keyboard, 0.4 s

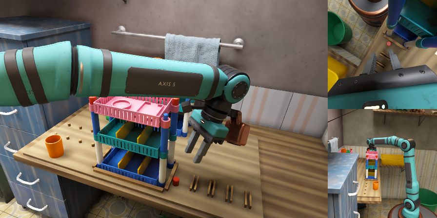R 105 413 487, -32 94 -15, -43 0 90, 36. Camera 563, 2 48 88, 100 -5 0

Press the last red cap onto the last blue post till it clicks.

> a7 f26 w2 k1 e15 j1
